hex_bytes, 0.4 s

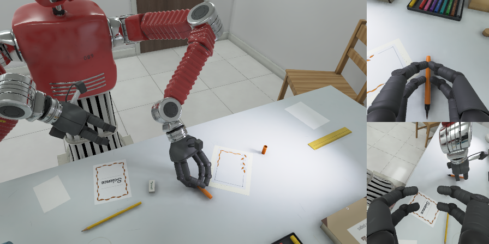R -197 497 511, 56 74 36, 71 -21 -67, 33, tips 18 -25 130, 18 25 131, -18 25 131, -18 -25 131. L 71 646 457, 44 75 -50, -75 0 -67, 0, tips 18 6 146, 18 -6 146, -18 -11 146, -18 12 146. Camera 675, 2 66 75, 100 -3 0

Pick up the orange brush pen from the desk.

800800800800800800BB58008008008008008008008008008008008008B27FD743800800800FFF8008118008007E78058007E980680080F805
